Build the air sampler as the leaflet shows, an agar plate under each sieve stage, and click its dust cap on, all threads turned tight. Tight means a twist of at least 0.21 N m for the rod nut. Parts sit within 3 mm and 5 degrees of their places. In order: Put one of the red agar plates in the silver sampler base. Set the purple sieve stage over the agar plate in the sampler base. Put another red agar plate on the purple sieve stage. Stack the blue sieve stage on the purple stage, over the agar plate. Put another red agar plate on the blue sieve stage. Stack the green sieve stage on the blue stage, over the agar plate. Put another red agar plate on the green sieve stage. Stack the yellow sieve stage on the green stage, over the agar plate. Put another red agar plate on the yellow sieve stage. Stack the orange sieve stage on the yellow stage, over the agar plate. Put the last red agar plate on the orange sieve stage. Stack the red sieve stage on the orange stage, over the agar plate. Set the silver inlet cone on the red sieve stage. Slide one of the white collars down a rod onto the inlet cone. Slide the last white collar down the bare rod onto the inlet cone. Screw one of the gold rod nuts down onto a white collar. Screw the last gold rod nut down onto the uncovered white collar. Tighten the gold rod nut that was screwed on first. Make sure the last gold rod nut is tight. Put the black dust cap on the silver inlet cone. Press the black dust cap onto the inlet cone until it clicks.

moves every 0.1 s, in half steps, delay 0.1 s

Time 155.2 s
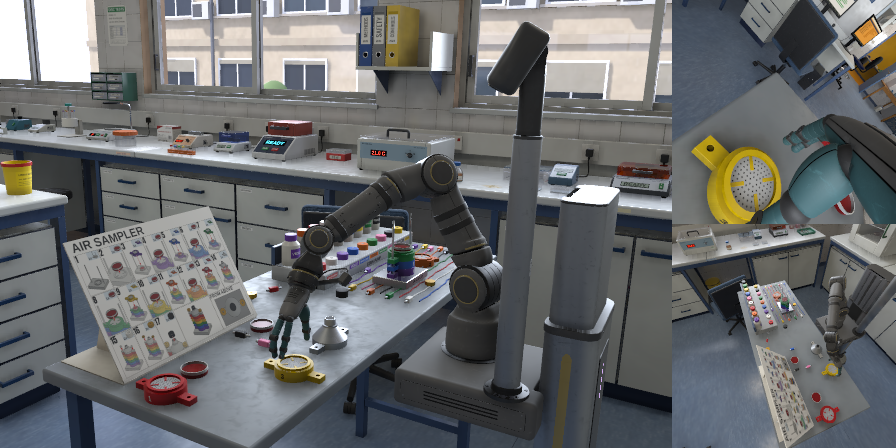C513 R480633549500600500449500414081t513490603i518588605m503590605e555555606

R500546500
R499540502
R501530503
R501518503
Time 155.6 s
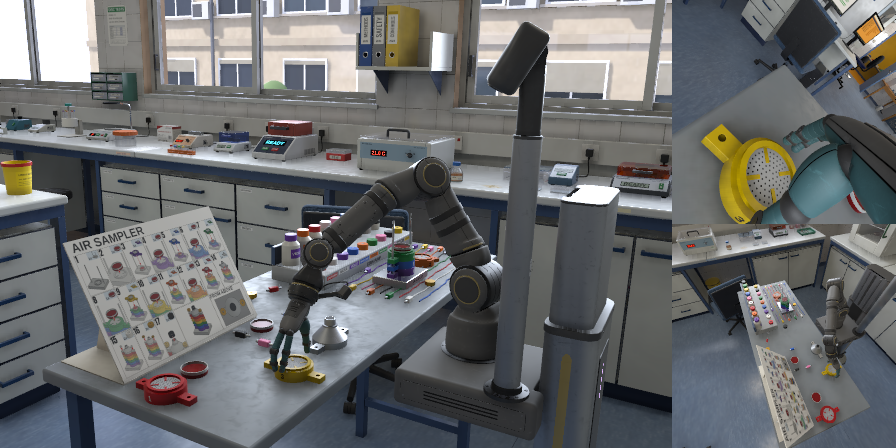C513 R480640549500600500449500414081t513490603i518588605m503590605e551557607

hold
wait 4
R499498502i500501499
hold
hold
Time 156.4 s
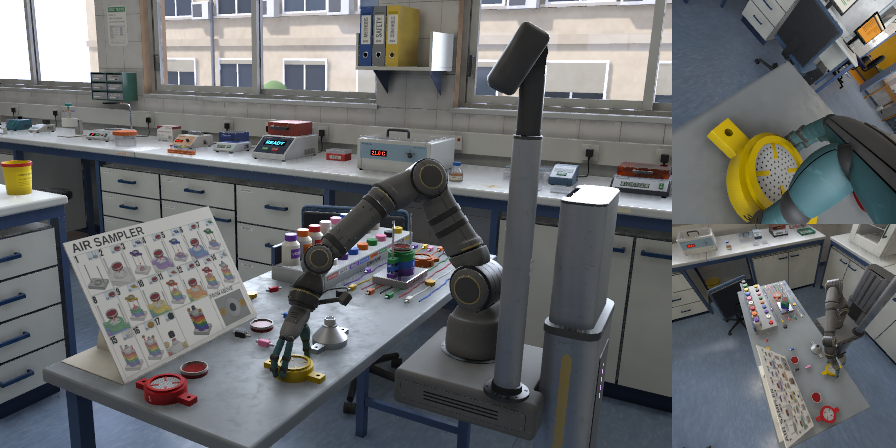C513 R480643549500600500449500414081t513490603i518588605m503590605e550558608

R501498503i499503499
Rt500507501i500501499m500497500
Rt500510502i500501500m500494501
Rt500509501m500494500
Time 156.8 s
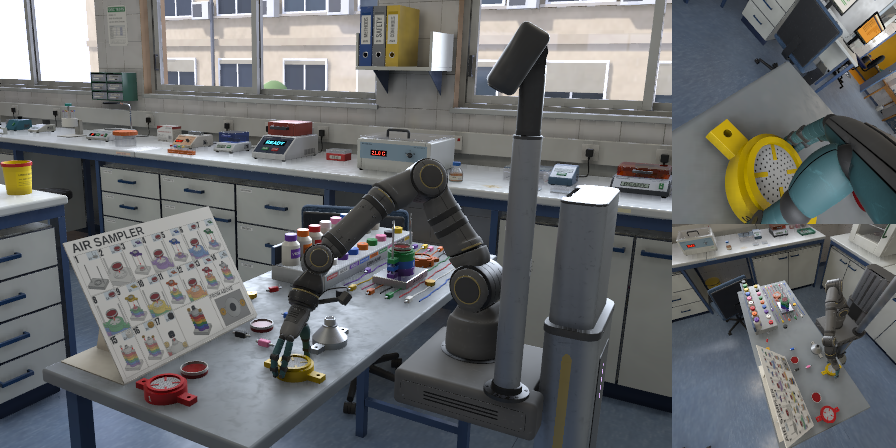C513 R480642549500600500449500414081t513491603i517588604m503589605e550557608

Rt500502500m500495500
Rt500502500i500496501m500499500
Rt500507501i500493502m500499500
Rt500512501i500491502m500497500
Ri500493502m500497501
Rt500512501i500492501m500495500
hold
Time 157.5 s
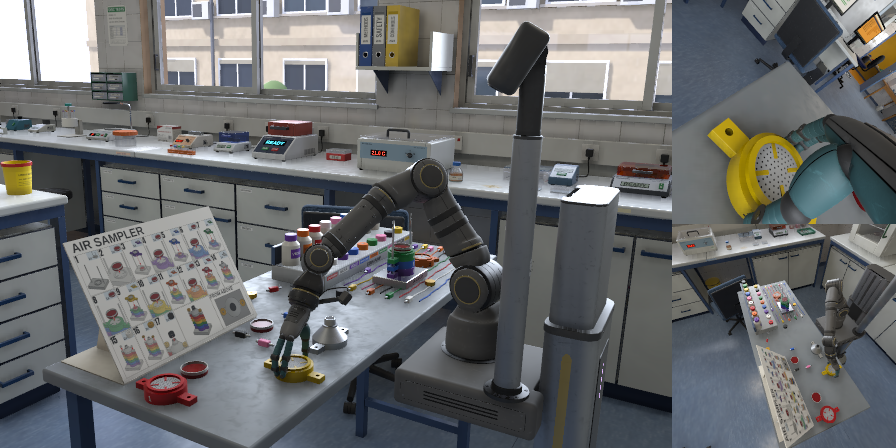C513 R480642549500600500449500414075t512498604i518587605m503585605e550557608

Rt501511501
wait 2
R499496502t500514501i499492502
R499492502t501520501i499489503m501493501
R499488502t501521501i499488503
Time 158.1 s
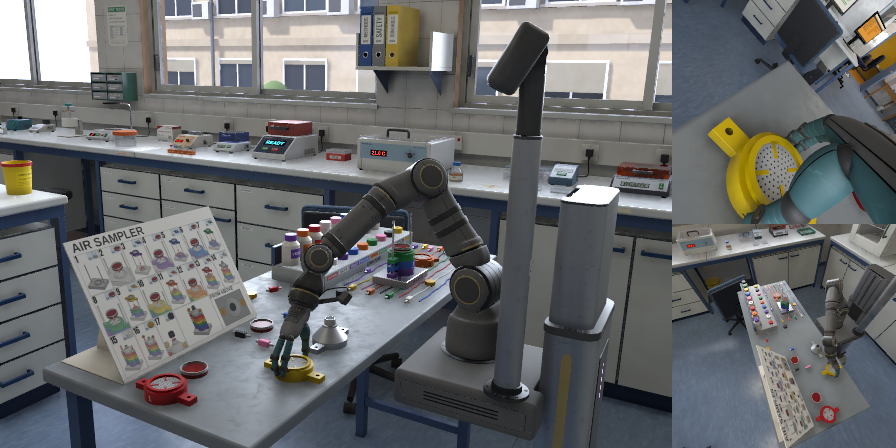C513 R480642549500600500449500414074t513498604i518586605m503584605e550557607

R501484503i499487502
R501486503
R501488503
R500490500
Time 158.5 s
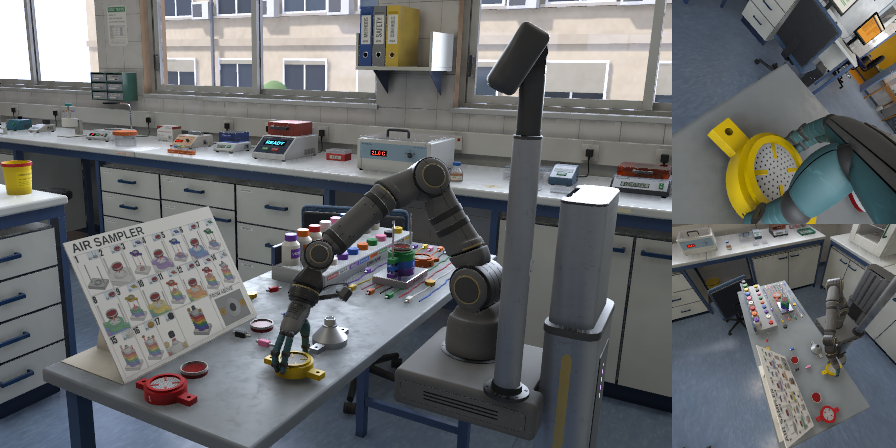C513 R480640549500600500449500414073t513498605i518585605m504584605e552557607

hold
hold
hold
R501474504
R503446510
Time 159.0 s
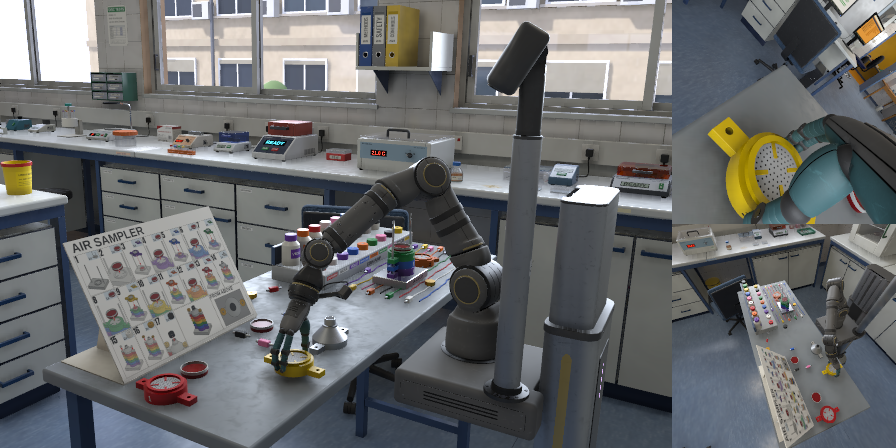C513 R480639549500600500449500414073t513498605i518585605m504584605e552556607

R509410522
R515390535
R520390550e576470479
R525406560e574474461
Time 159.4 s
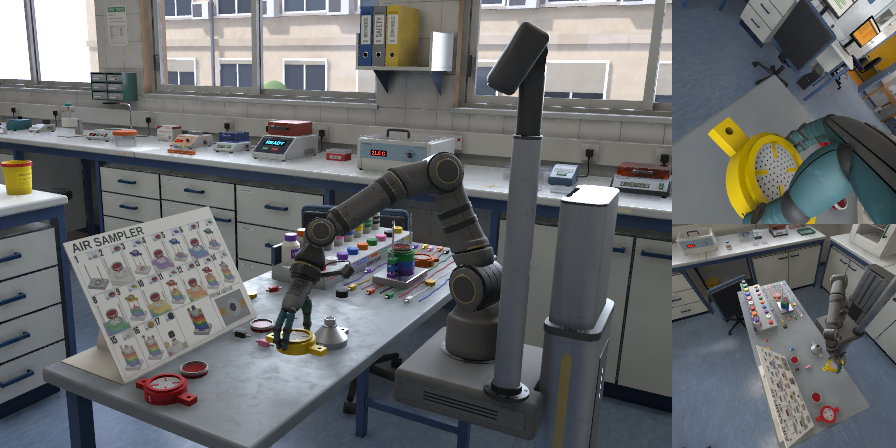C513 R482623553500600500449500414073t513498605i518585605m504584605e564551604

R529424568e571476403
R530440570e557486361
R530450575e538498367
R535442579e531506403
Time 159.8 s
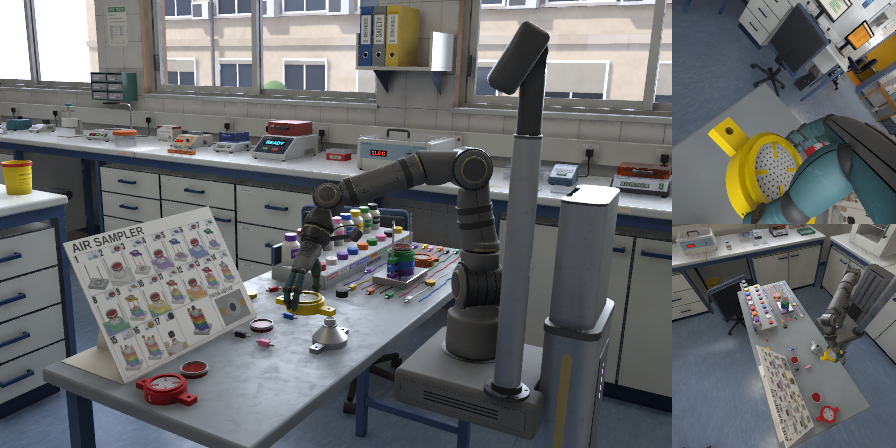C513 R486612563501600501448501414073t513498605i518585605m504584605e573548592

R543436599e524506447
R550444616500502500500e515506471
R553450630500518500500e510506472
R555456635500536500500e509508469
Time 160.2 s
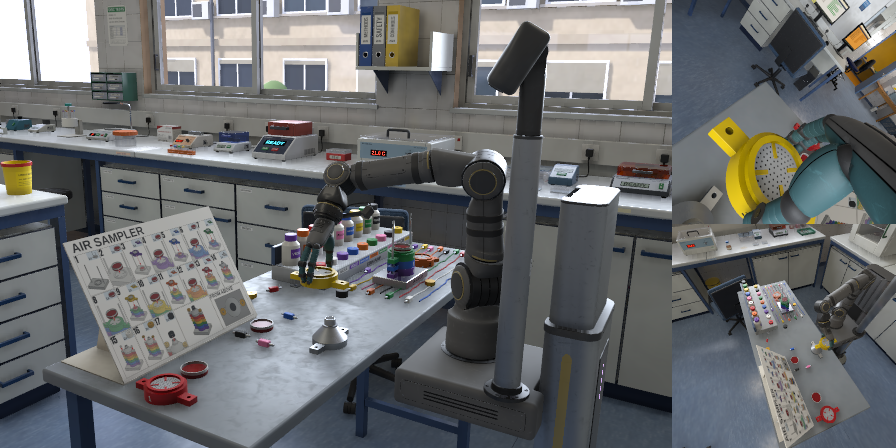C513 R493602579500600500449500414073t513498605i518585605m504584605e577549578

R557462637501550498500e504506472
R558468640501554498500e500506483
R558472640501556498500e493502495
R558476640499556497500e490498509
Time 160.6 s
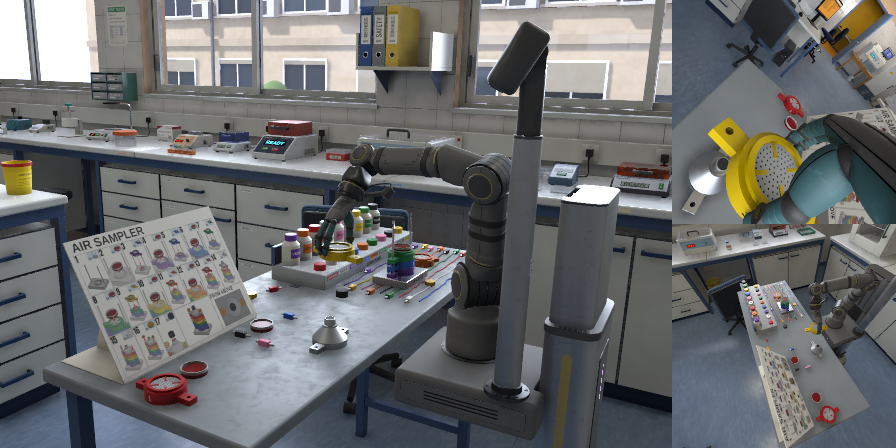C513 R503595603499600500428500430073t513498605i518585605m504584605e579550573

R558478640500556500500e488494521
R557482642500556500500e491492531
R560484641501556498500e492492540
R560486641501556498500e495492549
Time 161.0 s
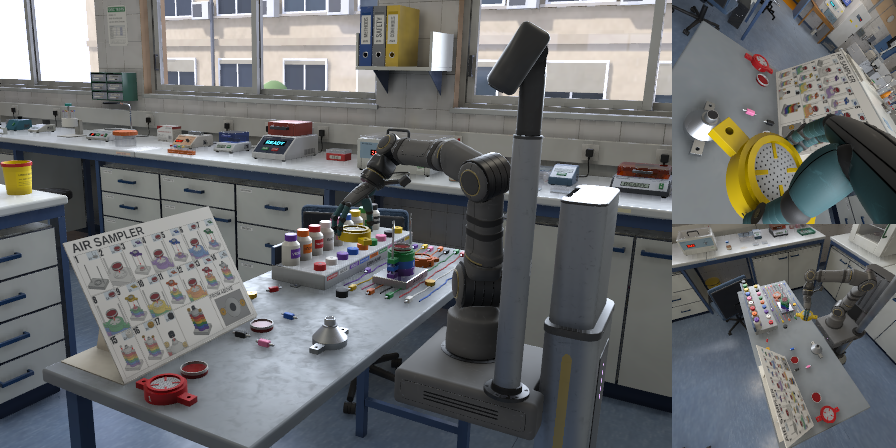C513 R515590631499600500407499463073t513498605i518585605m504584605e577549577

R560488641501554498500e499492555
R557490642500554500500
R557494642500556500500
R558496640500556500500
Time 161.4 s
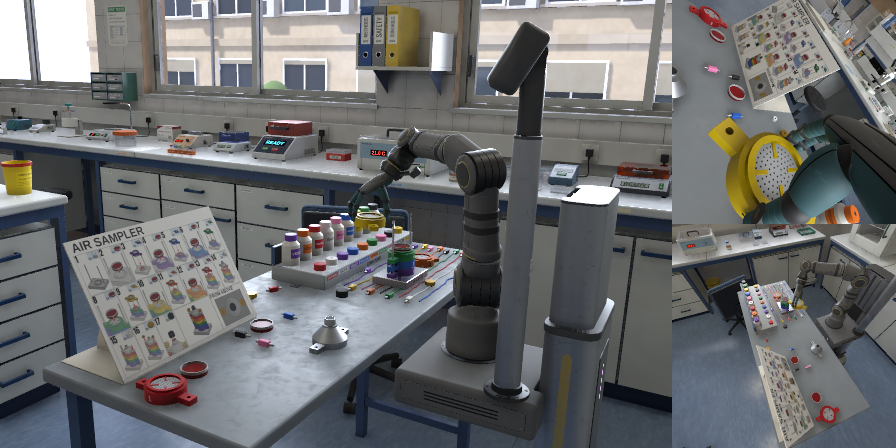C513 R524588653500600499400500491073t513498605i518585605m504584605e577548585

R558496640503556499500
R558496640503554499500
R558498640503554499500
R555502635500552500500
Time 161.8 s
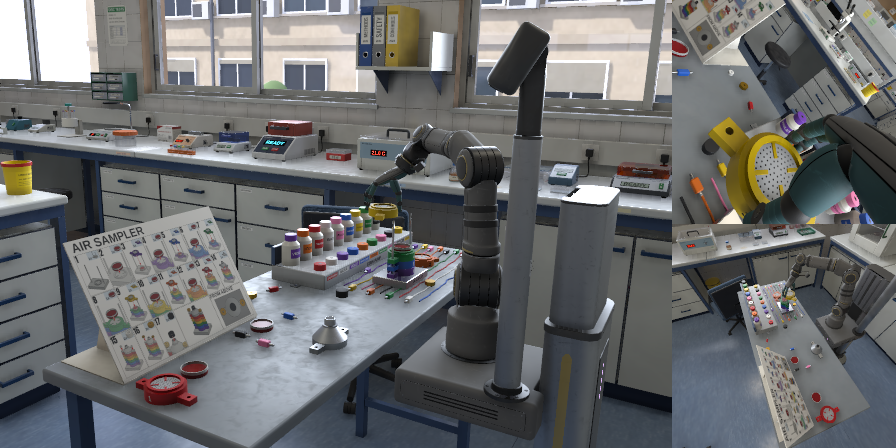C513 R535587678500600500403500525073t513498605i518585605m504584605e579548599

R548516615500542500500t500520500i499488502
R536526589502528501500
R520524552503514499500
R506512524
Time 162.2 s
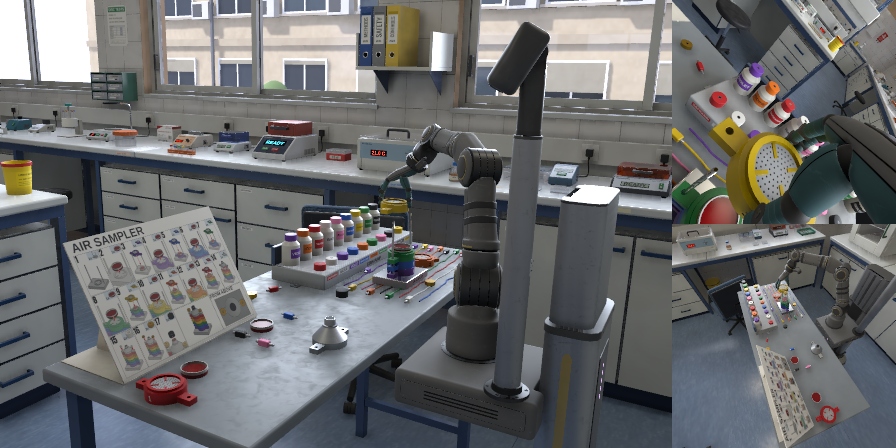C513 R545590700500600499414500551073t513499605i518585605m504584605e582551613

hold
hold
hold
hold
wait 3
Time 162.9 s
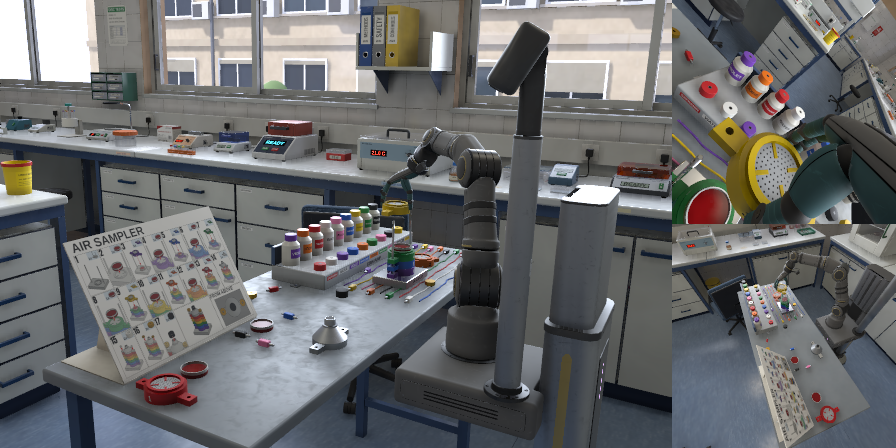C513 R545591702500600500415500552073t513499604i518585605m504584605e582551614

hold
R495488490500494500500
R489478473500486500500
R476482436500468500500
R463494402500450500500
R455508377500436500500
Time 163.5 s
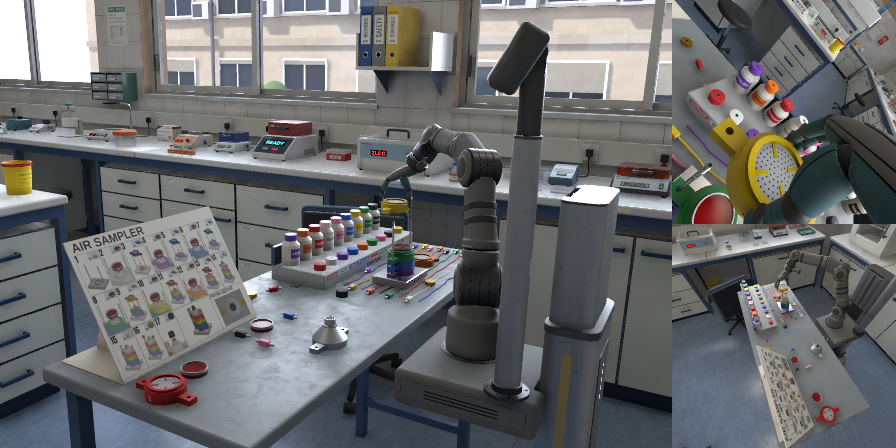C513 R543589697500600500410500544073t513499604i518585605m504584605e582550611

R450516367500430500500
R450528367501428498500
R450536369499428497500
R453550372499430497500
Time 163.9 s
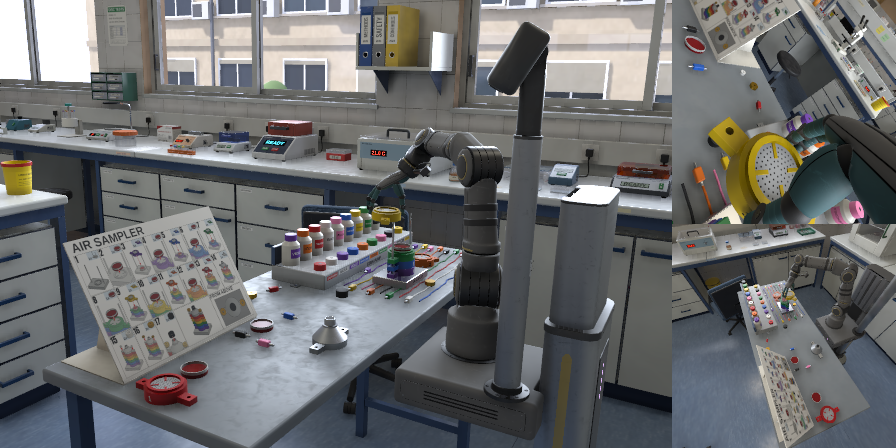C513 R535591674500600501400500505073t513499604i518585605m504584605e579548599

R455562377498436499500
R460578388498456499500e486500446
R464592400
R470610419
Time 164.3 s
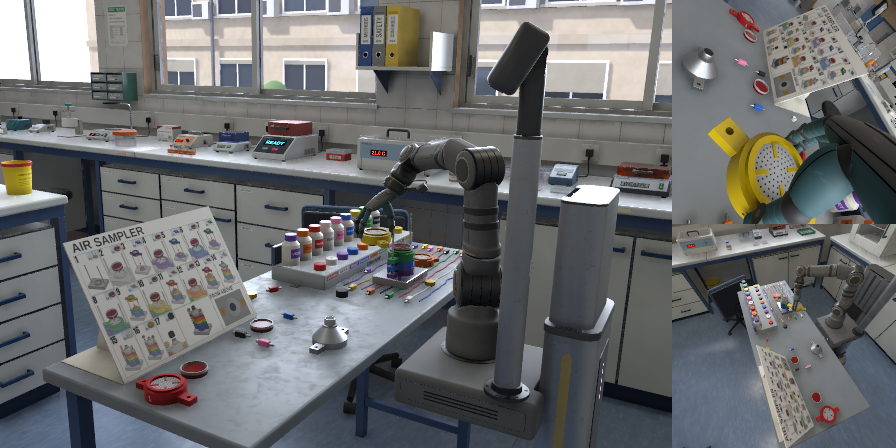C513 R526602652501600502406501467073t513499604i518585605m504584605e577547590

R476622436
R484628456
R489626471
R495608483
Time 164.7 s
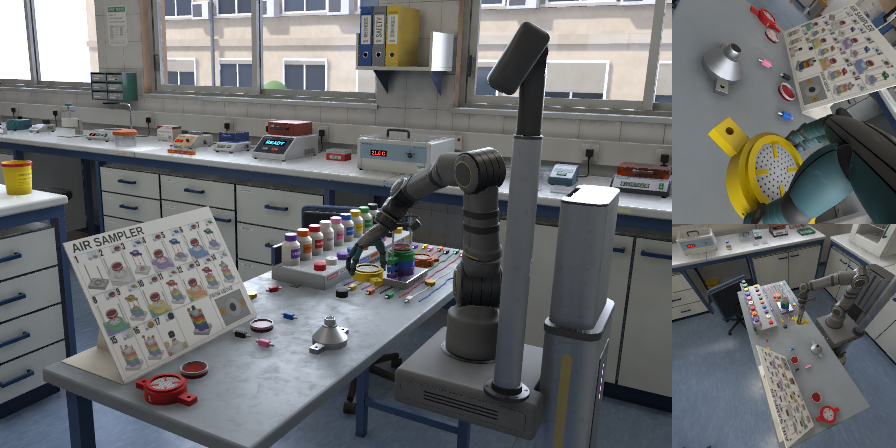C513 R521627638501600501407501464073t513499604i518585605m504584605e576548588

R498582493
R500550500
R499528502
R499514502
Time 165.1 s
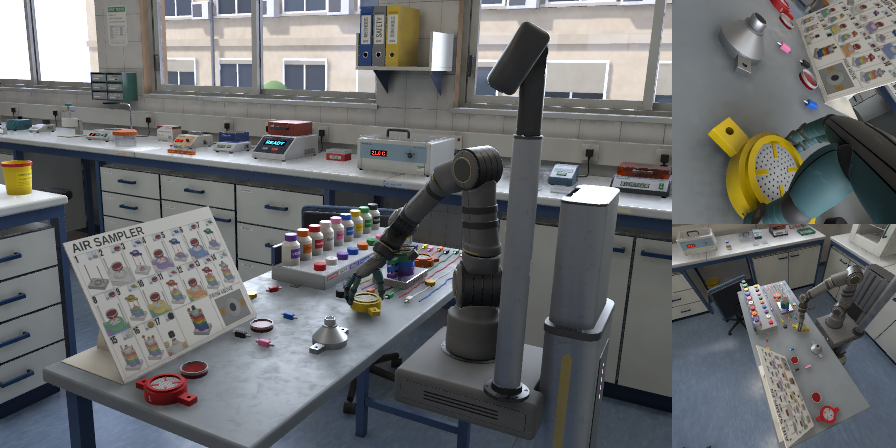C513 R521640637501600501407501464073t513499604i518585605m504584605e577548594

R500508500
hold
hold
R499500502
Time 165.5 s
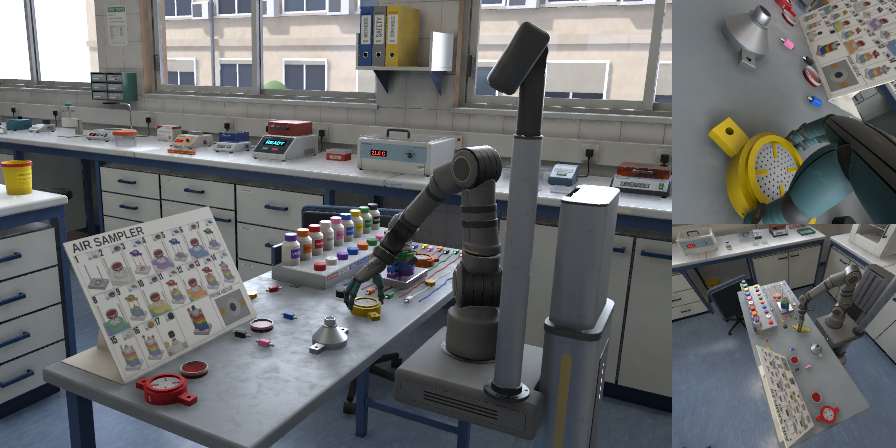C513 R521642637501600501407501464073t513499604i518585605m504584605e577548596

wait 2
Rt500515501i500492502m500494501
R498498499t500505501i500497501m500498500
Rt500499500i500501500m500501500
R500494500t500499500m500501500
R501478503500502500500t500499500i500501500m500502500
R502454505500506500500t500499500i500502500m500503500
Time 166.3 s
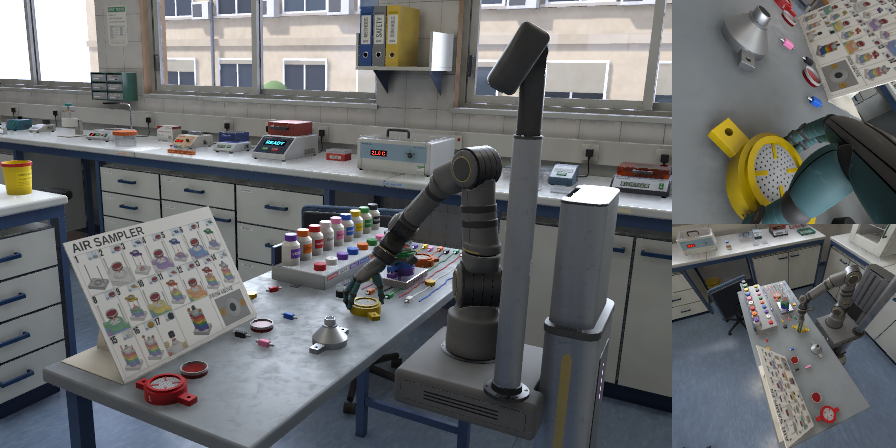C513 R521642637501600501407501464078t512496604i518587605m503585606e577548595

R505422515500514500500t500494499i500503499m500504500
R511398529500522500500t500494499e493504431
R521388552499526502500i500501500e491504450
R532396575499530502500
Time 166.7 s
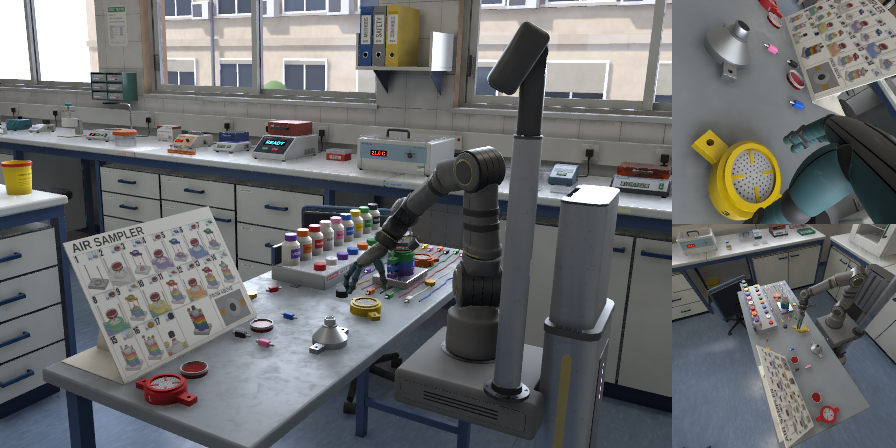C513 R522627640501600501404501473081t512490603i518589604m503589606e576548584

R542412596497530501500
R549430611498530499500
R553448619500530500500
R555460624500530500500
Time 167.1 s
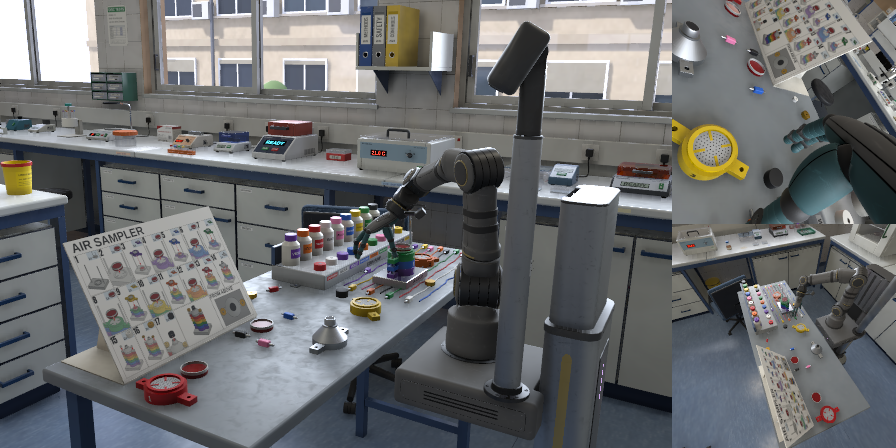C513 R530612657500600500400500492081t512490603i518589604m503590606e577547591

R556472627500530500500
R557480629500532500500
R557488629502532501500
R553496623502530501500
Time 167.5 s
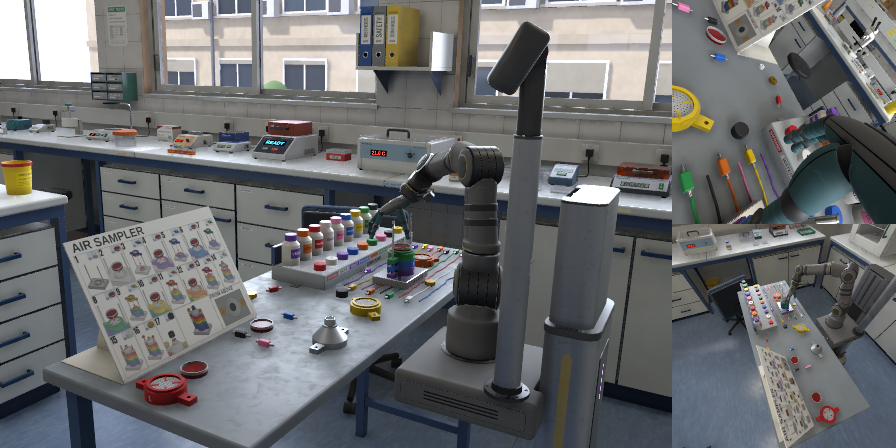C513 R539607677500600500400500508081t512490603i518589604m503590606e580548602

R544512603500526500500
R532526577500520500500
R517524542502512501500
hold
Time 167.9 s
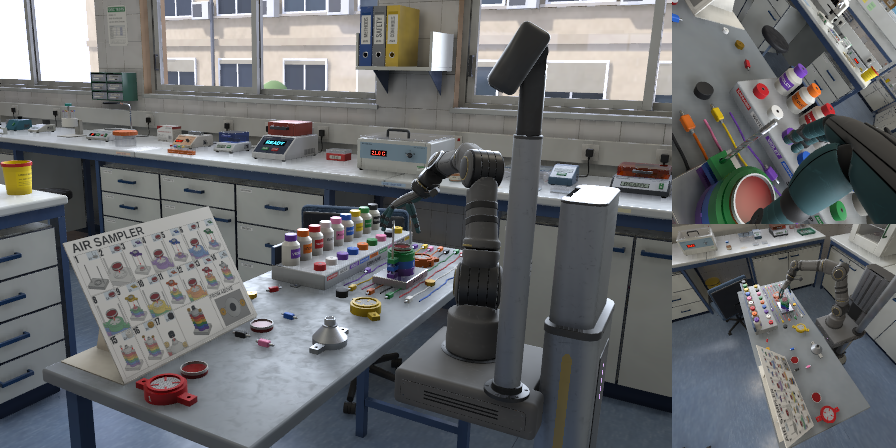C513 R548608696500600499403500525081t512490603i518589604m503590606e584552616

hold
R497500501
hold
hold
